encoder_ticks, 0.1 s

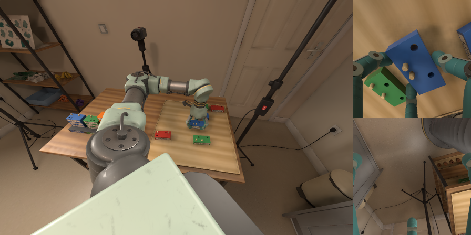R joints 106 56 -69 133 -110 137 122, 313 -248 295, 0 0 -100, 0 100 0, 142, tips 0 -82 147, 71 41 147, -71 41 147. L joints 70 68 -76 111 -133 107 56, 426 376 56, 0 0 -100, 69 73 0, 58, tips 0 39 147, 31 -19 146, -30 -19 146. Torso joints 337. Base. Head 55 45. Camera 72 67 574, 40 58 -71, 82 -57 0
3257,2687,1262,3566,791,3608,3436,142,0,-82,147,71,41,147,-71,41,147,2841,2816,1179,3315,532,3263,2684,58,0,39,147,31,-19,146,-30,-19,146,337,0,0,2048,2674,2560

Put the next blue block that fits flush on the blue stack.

3257,2688,1262,3567,791,3608,3436,142,0,-82,147,71,41,147,-71,41,147,2850,2947,1199,3402,575,3271,2640,43,0,33,146,29,-14,146,-29,-15,146,337,0,0,2048,2673,2560
